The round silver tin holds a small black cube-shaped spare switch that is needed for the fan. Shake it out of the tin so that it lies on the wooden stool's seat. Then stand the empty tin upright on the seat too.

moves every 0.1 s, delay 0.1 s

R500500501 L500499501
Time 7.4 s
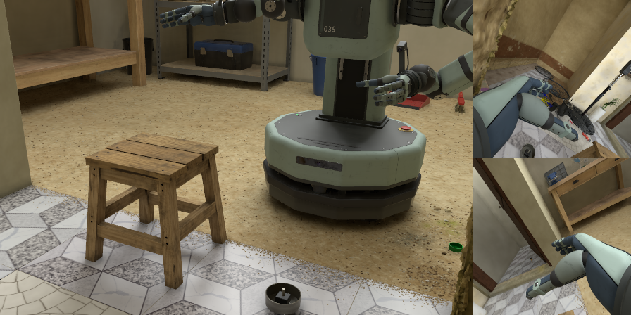C521 R454522577421521443441499581081t513490603i518589604m503590605r489590602e527458584 L571555508402509485485501599081t513510603i518411604m503411605r489410602e663526522

Rt500499500i500502500
Rt500493497i500508496m500505498r500502499
Rt499486493i500515491m500512493r500508496
Rt500483489i500518487m500516489r500515490
Rt499486489i500515489m500516488r500516489
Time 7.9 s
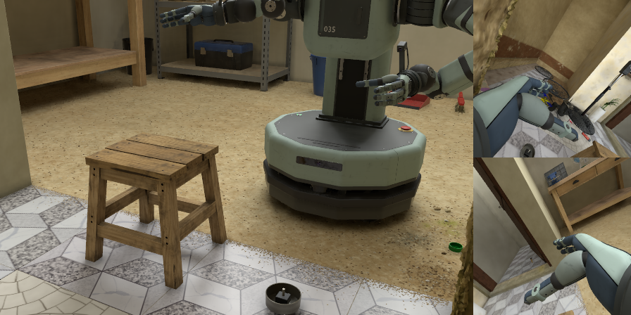C521 R454522577421521443441499581081t512478598i518601599m503600599r489597598e527458584 L572555508402509485485501599081t513510603i518411604m503411605r489410602e663526522

Rt500491491i500511490
Ri500505495r500508494
Rt501498498m500502498
hold
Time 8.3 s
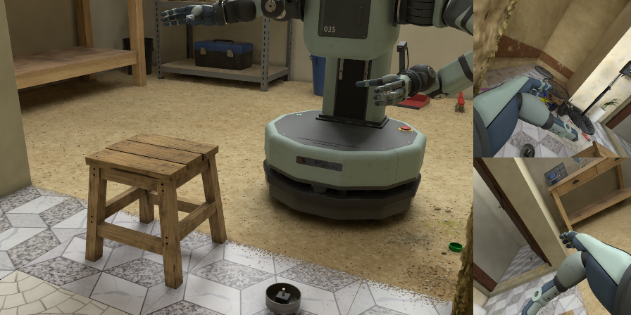C521 R454522577421521443441499581081t512469589i518610590m503610591r489610589e527458584 L572555508402509485485501599081t513510603i518411604m503411605r489410602e663526522

R502506495504499498500r500501499
R506515485511496494500 L499498500e501502502
R509521478516494492500 L499498499499500500500e504502503
R510522477517494491500 L499498499e504502503
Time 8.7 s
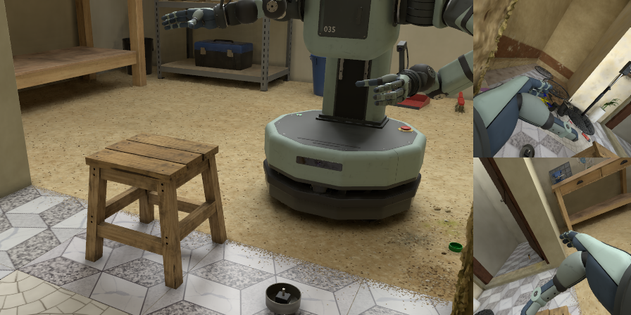C521 R456528572425534443437492578081t513469589i518610590m503610591r489611588e527459584 L571555507402509484484501599081t513510603i518411604m503411605r489410602e664527523

R511523476517493491500 L499498500e504502503
R511523476517492491500 L499497499499500501500e504503503
R512522475516491492500 L499497499e503502502
R513522475516491492500 L499497499e503501502
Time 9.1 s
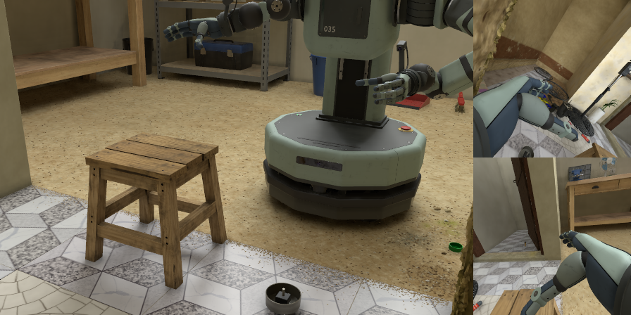C521 R461538561437556447428483567081t513469589i518610590m503610591r489611588e526460582 L571554507402508484485502599081t513510603i518411604m503411605r489410602e665527524

R513522475516490492500 L498496499499500501500e503502502
R514521475516489492500e493506495 L498496499e503502502
R514521475515488493500e486507496 L499497499e503502502
R515521475514488493500e486508495 L499496499499500500500e503502502
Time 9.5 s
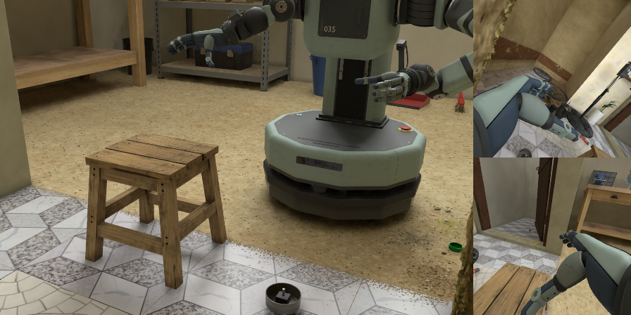C521 R467548550451574454417477551081t513469589i518610590m503610591r489611588e523463580 L570553506402507484484503599081t513510603i518411604m503411605r489410602e667528525

R515520476514487493500 L498496499
R516519475514487493500 L498496499499500501500
R517519475513486494500 L498496499499500501500
R517519475513485494500 L498496499499500501500
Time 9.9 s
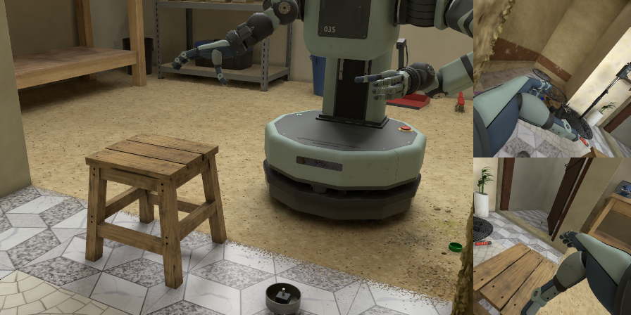C521 R475557540467587463407477529081t513469589i518610590m503610591r489611588e521466578 L570551505401506484484504599081t513510603i518411604m503411605r489410602e667528525

R517518476513485495500 L499496499
R517518476512485495500 L498496499499500501500
R517518476511484495500e496512492 L498495499
R517517476511484495500e489513493 L498495499498500500500
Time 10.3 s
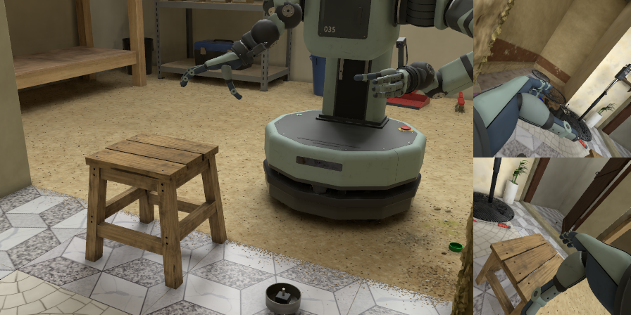C521 R482565530480594474402480504081t513469589i518610590m503610591r489611588e521470575 L569550504401505484484505599081t513510603i518411604m503411605r489410602e666528525

R517516477511483496500e492513493 L499495499498500500500
R517516477510483497500 L498496498499500501500
R518515477510482497500 L498496498499500501500
R518515477509482497500 L498496499
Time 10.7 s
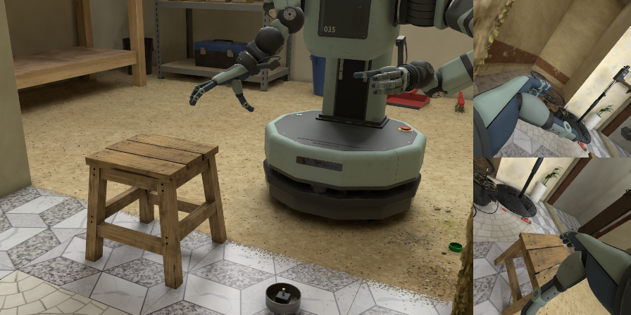C521 R489572521489598484403486480081t513469589i518610590m503610591r489611588e520474572 L568548503401504484484506599081t513510603i518411604m503411605r489410602e666528524

R517514478508482497500 L499495499499500501500
R517514479508482498500 L499495499499500501500
R517513479508481498500e495515493 L498495498
R517513479507481499500e494516494 L498495498499500501500
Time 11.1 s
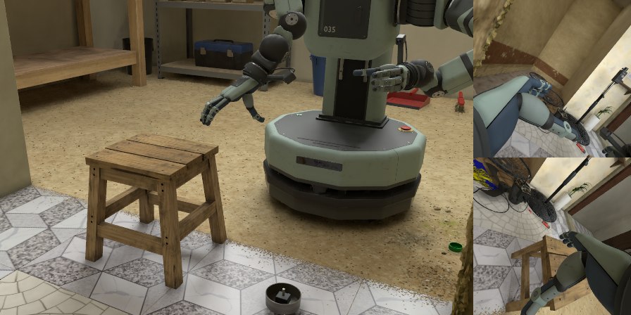C521 R498579511495600497413494451081t513469589i518610590m503610591r489611588e521481569 L568547502401502484484508598081t513510603i518411604m503411605r489410602e666527524

R516513480506481499500 L498495499498500501500
R517512481505481500500 L499496499
R516511481505481500500e497516494 L498495499
R515511482505480500500e496517494 L498496499499500501500
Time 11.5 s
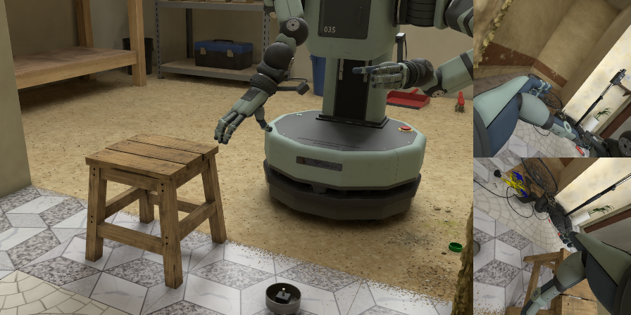C521 R505584502495600505430500429081t513469589i518610590m503610591r489611588e521487566 L567545501401501484484509598081t513510603i518411604m503411605r489410602e665526524

R514511482504480501500e500515495 L498496499
R515510483503480501500e499516495 L499496499499500501500
R515510483502480501500e498517495 L499495499
R514510484502480502500e500516496 L498496499499500500500
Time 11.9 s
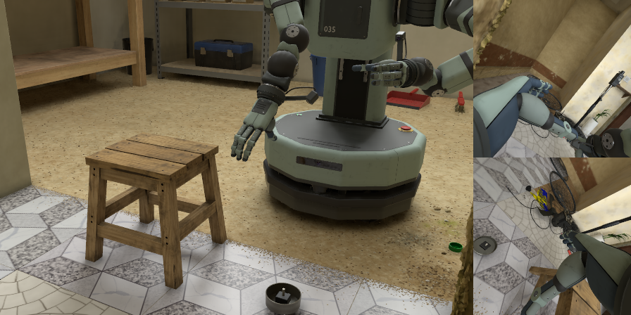C521 R511589495491599509453504412081t513469589i518610590m503610591r489611588e520493564 L567543501401500484484510598081t513510603i518411604m503411605r489410602e665526523

R514509485502480503500e502516496 L498496499499500500500
R513509485501480503500e500517496 L498496499499500501500
R512509486500480503500e501515497 L499496500499500501500
R512508486500480503500e503515497 L499496500
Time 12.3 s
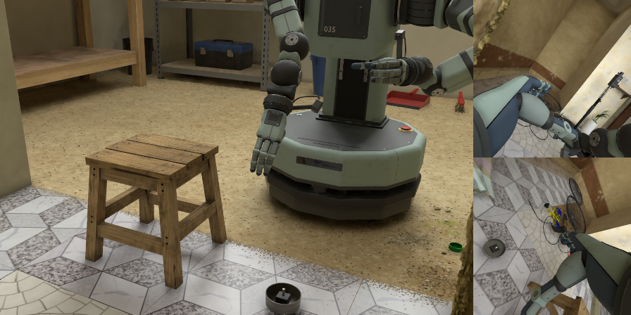C521 R515593489485599508477505403081t513469589i518610590m503610591r489611588e521498563 L566542500401499484484511598081t513510603i518411604m503411605r489410602e665525523

R512508487499480504500e502516497 L499496499499500500500
R511507488499481504500e498517498 L498496499
R511507489498481504500 L498496500499500501500
R510507490497481505500 L499496500499500501500
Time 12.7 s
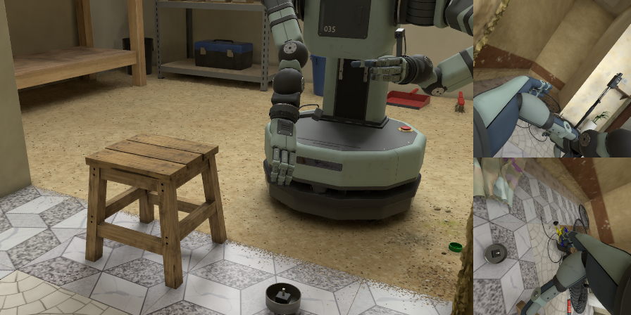C521 R521597482477597502509504400081t513469589i518610590m503610591r489611588e521505562 L565541499401498484484512598081t513510603i518411604m503411605r489410602e664525523

R509506490497480506500 L499497500
R509505491497481506500e498514500 L499497499499500500500
R508505492496481506500e496514500 L499497500
R507506493495482506500e500513499 L499497500499500500500
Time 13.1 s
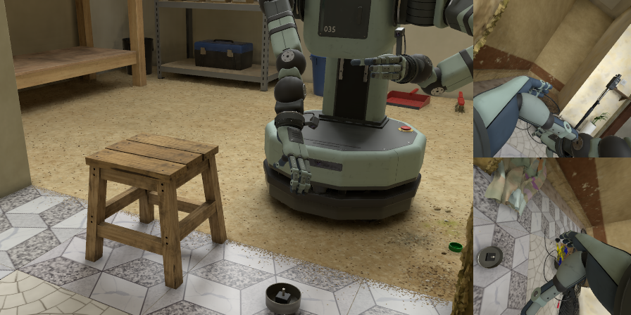C521 R524599478469595490536502407081t513469589i518610590m503610591r489611588e521510561 L565540499401497484484513598081t513510603i518411604m503411605r489410602e664525523

R505504495496486505500
hold
hold
hold
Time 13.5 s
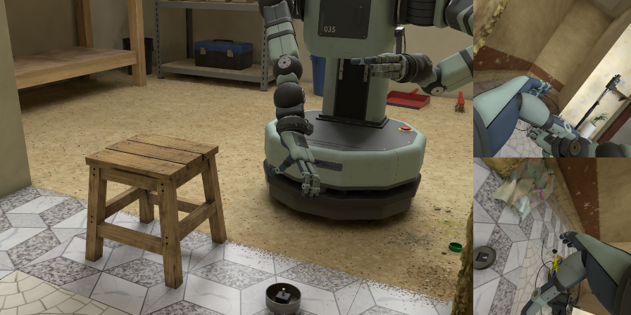C521 R525600476467593483547501412081t513469589i518610590m503610591r489611588e522512561 L565539499401497484484513598081t513510603i518411604m503411605r489410602e664525523

hold
hold
R500499501
L500498502
R500498501
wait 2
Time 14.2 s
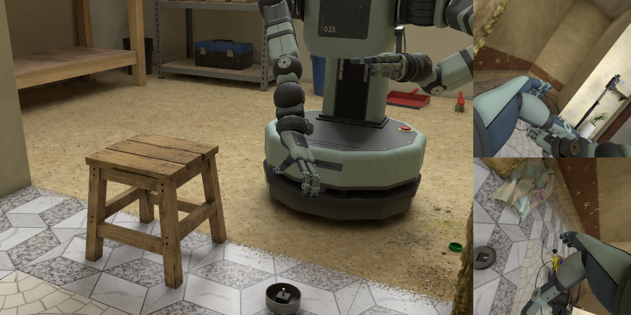C521 R525600476467593483547501412081t513469589i518610590m503610591r489611588e522512561 L565539499401497484484513598081t513510603i518411604m503411605r489410602e664524523

hold
R500501501 L499501501
R500505501e500508500 L499505501e500507500
R500511501e500514500 L500511501e500513500
R500516501e500519500 L500516501e501519501
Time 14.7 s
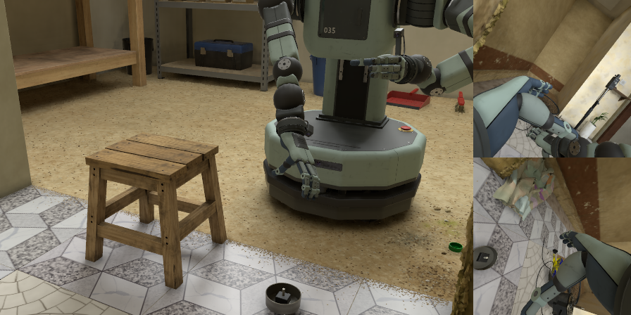C521 R525603476467593483547501412081t513469589i518610590m503610591r489611588e521515561 L565542499401497484484513598081t513510603i518411604m503411605r489410602e664527523

R500520500e500523500 L500520501e500521500
R499525500e501528500 L500525501e498524500
R500527501e501529500 L499527500e497524499
R500523501e501525500 L500524501e498523499
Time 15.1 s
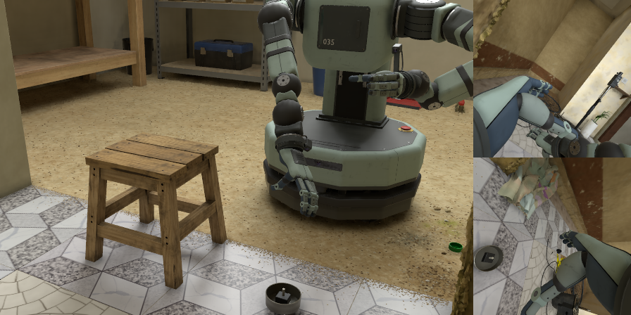C521 R525613476467593483547501412081t513469589i518610590m503610591r489611588e522525561 L565552499401497484484513598081t513510603i518411604m503411605r489410602e664537523

R500520500e500523500 L500521501e500522500
R500520500e500523500 L500520501e500522500
R500520500e500523500 L500520500e500522500
R500522501e500525500 L500523501e499523500
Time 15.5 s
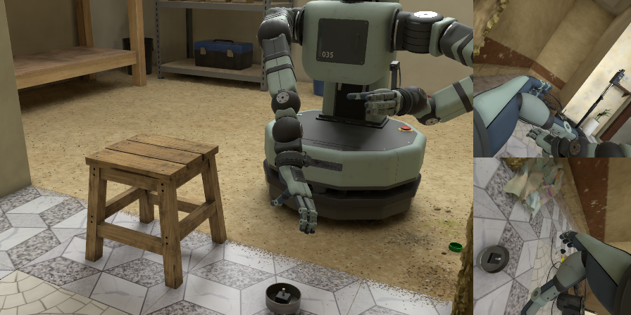C521 R525623476467593483547501412081t513469589i518610590m503610591r489611588e522534561 L565561499401497484484513598081t513510603i518411604m503411605r489410602e664546522

R500519501e500522500 L500520501e499521500
R499519501e500522500 L500519501e499520500
R500517500e500520500 L500516500e500519500
R500520500e500522500 L500519500e500521500
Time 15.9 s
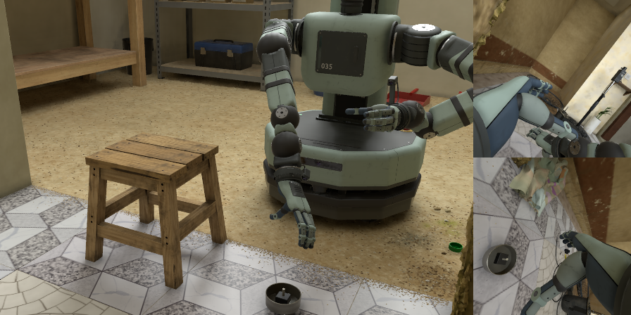C521 R525631476467593483547501412081t513469589i518610590m503610591r489611588e522543561 L565570499401497484484513598081t513510603i518411604m503411605r489410602e664555523

R500521501e500524500 L500522501e499523500
R500521501e500523500 L500522501e499522500
R500519500e501522500 L500519501e499521500
R500520500e501523500 L499520501e499522500
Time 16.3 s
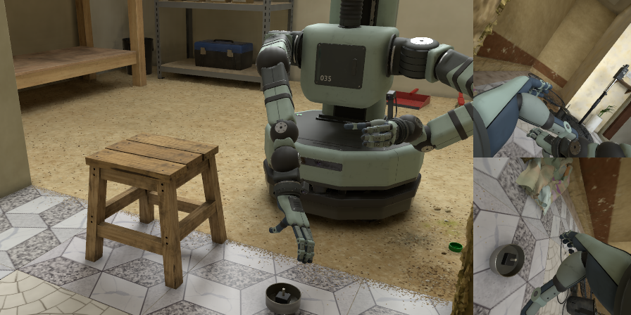C521 R525640476467593483547501412081t513469589i518610590m503610591r489611588e522552561 L565579499401497484484513598081t513510603i518411604m503411605r489410602e664564523

R500519500e500521500 L500519500e500520500
R500518501e500520500 L500518500e500520500
R500516501e499518500 L500516501e502519500
R500511500e499514500 L500511501e501515500
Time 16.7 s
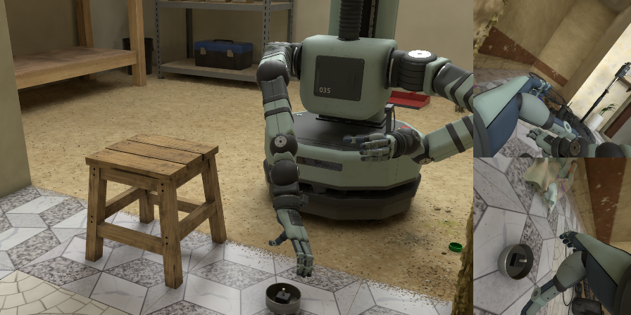C521 R525648476467593483547501412081t513469589i518610590m503610591r489611588e522560561 L565587499401497484484513598081t513510603i518411604m503411605r489410602e664572523

R500505500e500508500 L500505501e502508501
Le500503501
hold
R500501501
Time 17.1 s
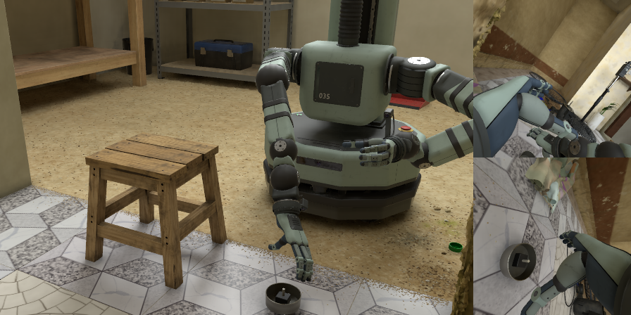C521 R525650476467593483547501412081t513469589i518610590m503610591r489611588e521561561 L565588499401497484484513598081t513510603i518411604m503411605r489410602e664574523

hold
Rr500499500
R499508499499496501500t500503503i500496503m500496503r500496503
R499520498498492503500t500507506i500493506m500493506r500495504
R499528498497490504500t500510508i500490508m500490508
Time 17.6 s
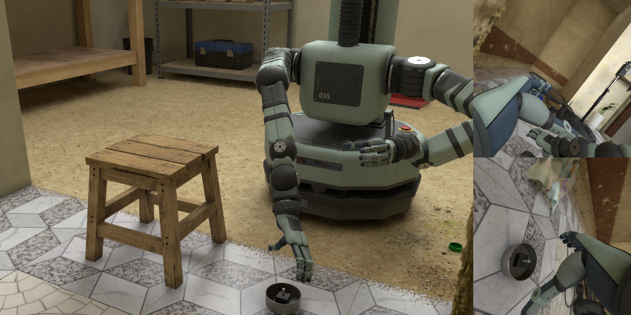C521 R525652476466592481551501414081t513470590i518608591m503609592r489609589e522566561 L565588499401497484484513598081t513510603i518411604m503411605r489410602e665574523

R500526499497491503500i500496502m500499500r500496504
R499522500498494502500t500497497i500499500m500499500r500499501
R500519500t500497498i500498502m500498502r500496503
R500516500499499500500t500499499i500498502r500496503
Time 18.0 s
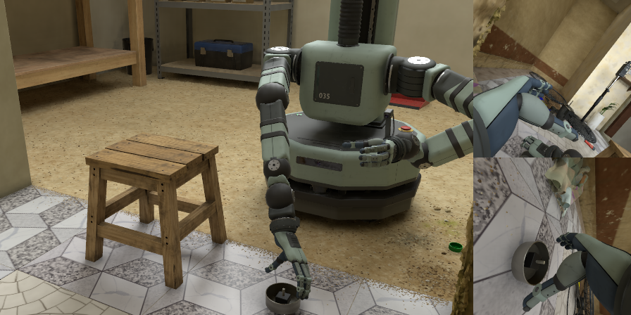C521 R525663475465590475560501420081t513476595i518603595m503604595r489605593e523578563 L565588499401497484484513598081t513510603i518411604m503411605r489410602e665574523

R500514500
R500509500t500503502
R501504501t500505503i500497502m500498501
R500500501t500515507i500489505m500493502
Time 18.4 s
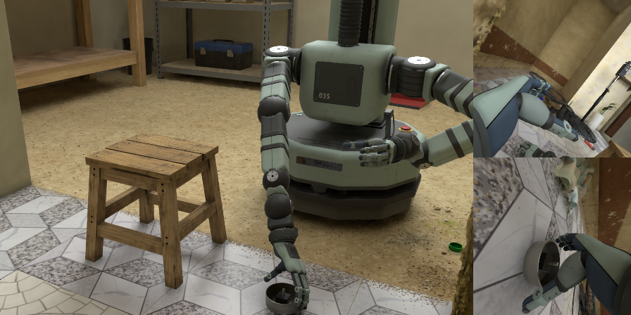C521 R525668475465590474560500420081t513477596i518600597m503601599r489601596e524584565 L565588499401497484484513598081t513510603i518411604m503411605r489410602e665574523

Rt499500500i500500501m500500499
Rt500497499i500501500m500501500r500499501
Rt500496499i500501500m500499502r500495503
Rt500504503i500494504m500493505r500492505
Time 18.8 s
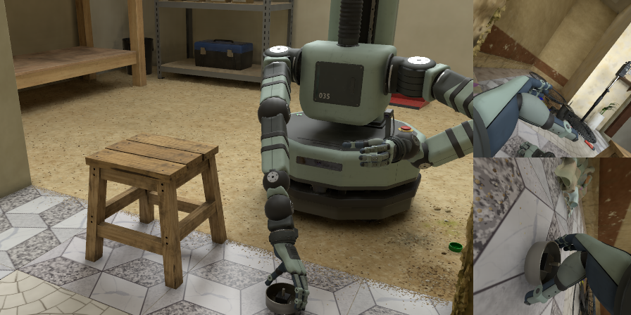C521 R525668475465590474560500420081t513480598i518598600m503599599r489600597e524584565 L565588499401497484484513598081t513510603i518411604m503411605r489410602e665574523

Rt500509505i500490505m500489505r500489505
Rt500511505i500489505m500489504r500489503
Rt500511504i500488503m500489502r500488502
Rt500511502i500490501m500490500r500490501
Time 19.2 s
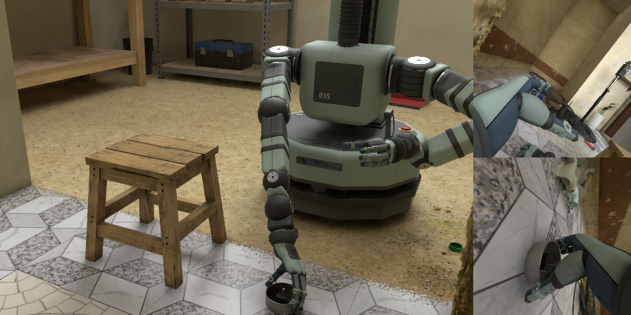C521 R525668475465590474560500420081t512489603i518587605m503588605r490588602e524584564 L565588499401497484484513598081t513510603i518411604m503411605r489410602e665574523

Rt500499500i500501500m500489500r500490500
Rt500499500i500501500m500501500r500496500
Rt500507502i500496501m500499500r500499500
Rt500520504i500489502m500499500
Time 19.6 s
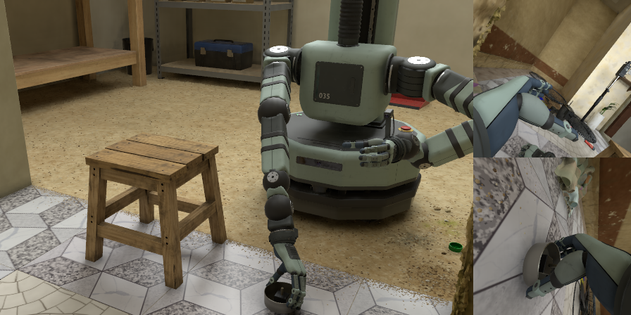C521 R525668475465590474560500420081t513488603i518585605m503582605r490579602e524584564 L565588499401497484484513598081t513510603i518411604m503411605r489410602e664574523

Rt500522504i500488502m500495500r500497500
Rm500494500r500496500
Rt500520503i499486501m500490500r500495500
Rr500495500
Rm500491500
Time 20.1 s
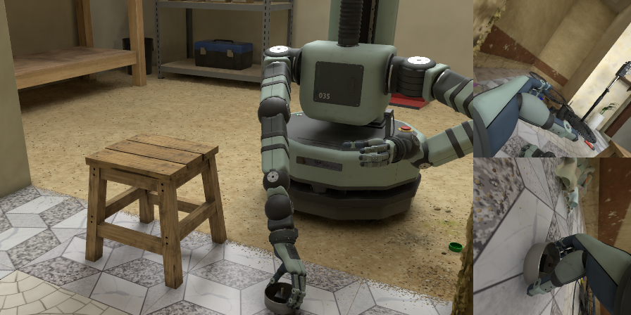C521 R525668475465590474560500420076t513493604i518581606m503581605r489579602e524584564 L565588499401497484484513598081t513510603i518411604m503411605r489410602e664574523

Rm501492500r501495500
hold
R500491500
R499479501
R498464501
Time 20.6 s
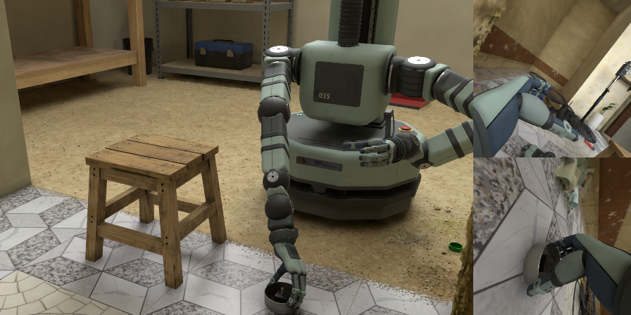C521 R525666475465590474560500420076t513492604i518580606m503581605r489579602e523579563 L565588499401497484484513598081t513510603i518411604m503411605r489410602e664574523

R497456503
R494450504
R492447507
R491446508
